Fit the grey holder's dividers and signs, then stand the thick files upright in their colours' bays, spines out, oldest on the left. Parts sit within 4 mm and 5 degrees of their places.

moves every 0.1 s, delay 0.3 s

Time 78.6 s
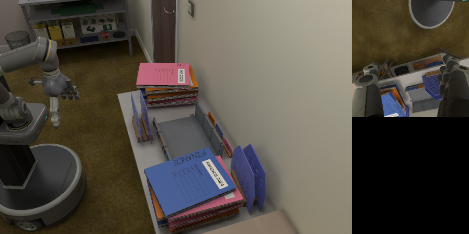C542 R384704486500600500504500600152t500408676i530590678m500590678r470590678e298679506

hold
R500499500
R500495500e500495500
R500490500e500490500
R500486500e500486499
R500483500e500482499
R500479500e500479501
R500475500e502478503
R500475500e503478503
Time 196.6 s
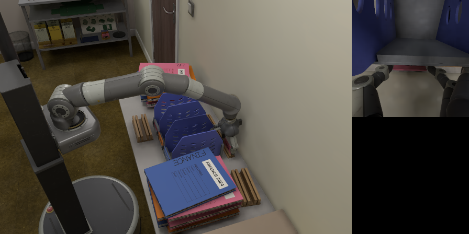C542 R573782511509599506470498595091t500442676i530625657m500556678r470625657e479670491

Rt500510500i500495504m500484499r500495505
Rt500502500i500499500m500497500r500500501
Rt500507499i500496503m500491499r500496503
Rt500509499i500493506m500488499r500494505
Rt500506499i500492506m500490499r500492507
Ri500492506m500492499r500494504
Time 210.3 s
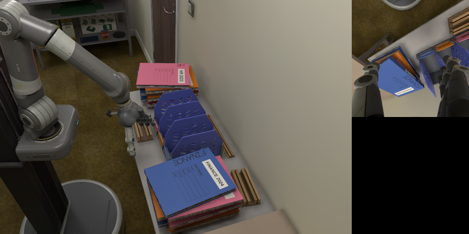C542 R464728468526597496526497597152t500407676i530591678m500591678r470591678e369601475

hold
R501500499500501500500
R504501497501505500500
R507503494503509501500
R510505490504513502500
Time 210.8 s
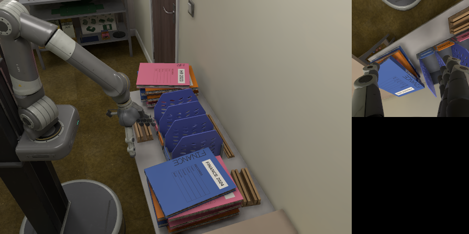C542 R465728468525597496526497597152t500407676i530591678m500591678r470591678e369601475

R512505488505516502500
R513504488505518501500
R513504488504518501500
R513505488504517501500
R513505488504517501500
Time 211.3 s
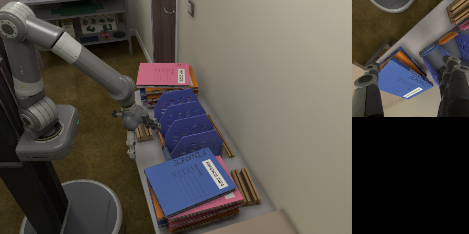C542 R469729464522597497545493589152t500407676i530591678m500591678r470591678e376601471

R512504489504518501500
R512504490503518501500
R512504489503518502500
R512503490503518501500
R511503490503518501500
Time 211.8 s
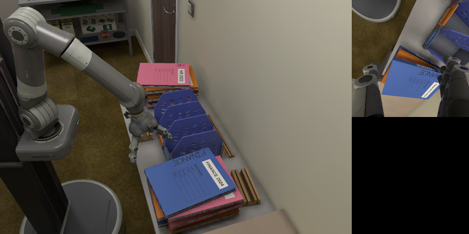C542 R476732458519598498573487567152t500407676i530591678m500591678r470591678e385603465

R510502490503517501500
R511502490502517501500
R511503491502518501500
R511503491502518501500
R511502491502518502500
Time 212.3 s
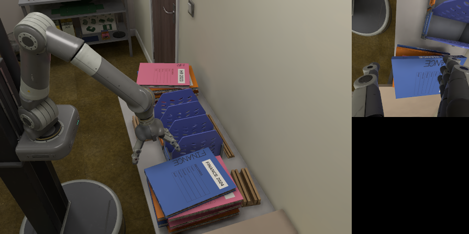C542 R483734452515599498592487537152t500407676i530591678m500591678r470591678e394606462

R511502491502518502500
R510504491502518501500
R510504491502518501500
R510505492502518502500
R510508492501517502500
